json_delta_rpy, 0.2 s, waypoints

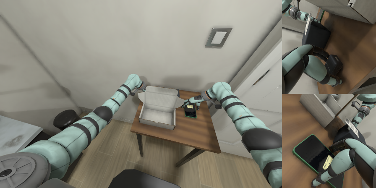R 615 -169 811, 0 0 -100, -2 100 0, 81, tips 13 -10 103, 18 89 104, 3 90 105. L 658 130 815, 34 2 -94, -5 100 0, 56, tips 13 -5 105, 18 -73 106, 4 -74 105. Base. Camera 153 24 1352, 67 23 -71, 28 -96 -4

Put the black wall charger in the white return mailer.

{"right": {"position": {"x": 0.2, "y": -0.8, "z": -2.1}, "rotation": {"roll": -0.5, "pitch": 0.2, "yaw": 0.0}, "thumb": {"thumb_x": -0.1, "thumb_y": 0.2, "thumb_z": 0.0}, "index": {"index_x": 0.1, "index_y": -0.2, "index_z": 0.1}, "middle": {"middle_x": 0.2, "middle_y": 0.0, "middle_z": 0.4}}, "left": {"position": {"x": 0.6, "y": -0.4, "z": 0.1}, "grip": 0.70, "thumb": {"thumb_x": 0.1, "thumb_y": 0.4, "thumb_z": 0.0}, "index": {"index_x": 0.0, "index_y": -0.2, "index_z": 0.0}, "middle": {"middle_x": 0.0, "middle_y": -0.1, "middle_z": 0.0}}, "base": {"forward": 0.0, "left": -0.1, "turn_left": 0.0}}
